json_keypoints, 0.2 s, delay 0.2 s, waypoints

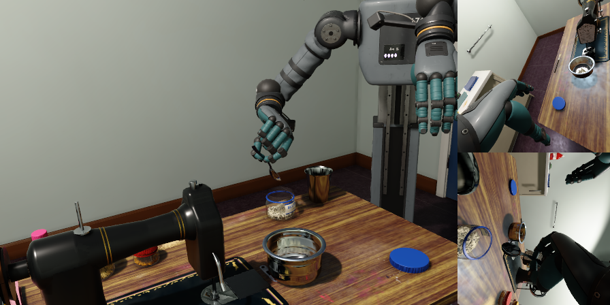R 478 -298 149, 70 -36 -62, 55 83 13, 0, tips 18 37 105, 19 54 107, 6 45 63, -10 43 56, -22 42 51. L 495 11 253, 0 0 -100, -100 0 0, 96, tips 15 12 123, 21 -106 124, 4 -106 125, -13 -107 122, -28 -104 102. Camera 1282 -79 450, -89 -32 -31, -32 95 -7
{"right": {"points": [394.1, -254.2, 223.2, 472.3, -306.1, 147.8, 483.3, -289.6, 150.4], "thumb": [17.5, 36.6, 105.4], "index": [19.3, 54.2, 106.6], "middle": [6.4, 44.7, 62.9], "ring": [-10.4, 43.1, 55.8], "little": [-21.9, 41.6, 51.1]}, "left": {"points": [495.4, 10.7, 372.9, 437.0, 10.8, 253.1, 553.0, 11.0, 252.7], "thumb": [15.0, 12.0, 123.1], "index": [21.1, -105.6, 124.2], "middle": [4.0, -106.2, 125.3], "ring": [-12.6, -106.9, 121.5], "little": [-28.2, -104.4, 102.2]}}

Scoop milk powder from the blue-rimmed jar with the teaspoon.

{"right": {"points": [384.0, -251.1, 202.6, 463.6, -304.8, 129.9, 474.5, -288.2, 132.3], "thumb": [20.3, 50.7, 98.1], "index": [21.9, 40.3, 96.9], "middle": [6.4, 44.7, 62.8], "ring": [-10.2, 42.6, 55.9], "little": [-21.4, 41.3, 51.7]}, "left": {"points": [496.2, 11.5, 372.4, 438.0, 11.5, 252.5, 554.0, 11.7, 252.3]}}
